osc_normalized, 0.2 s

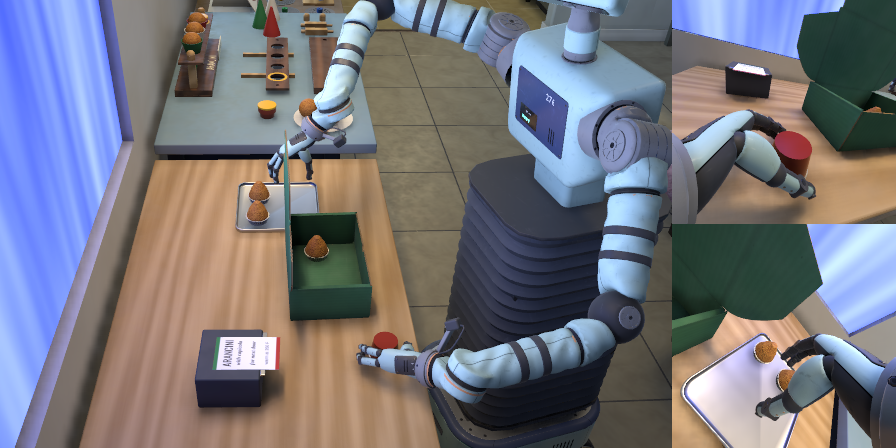R 577 -222 107, -1 0 -100, 99 -10 -1, 64, tips 12 1 105, 18 78 105, 3 78 105. L 527 269 24, -11 -84 -53, -99 13 0, 74, tips 13 4 105, 18 -82 106, 4 -83 105. Base. Camera 922 1094 989, -26 -76 -60, -95 30 4

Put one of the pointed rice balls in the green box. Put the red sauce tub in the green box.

[0.176, -0.206, -0.031, 0.000, -0.006, -0.070, -0.59, 0.000, 0.000, 0.000, 0.000, 0.000, 0.000, 0.000, 0.000, 0.000, 0.000, 0.000, 0.000, 0.000, 0.000, 0.000, -0.83, 0.000, 0.000, 0.000, 0.000, 0.000, 0.000, 0.000, 0.000, 0.000, 0.000, 0.000, 0.000]
